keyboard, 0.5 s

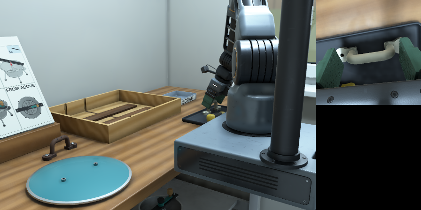R 218 320 1280, -32 91 26, 63 -1 78, 84. Base. Camera 368, 0 25 97, 100 1 0

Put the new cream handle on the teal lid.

> a6 f6 w4
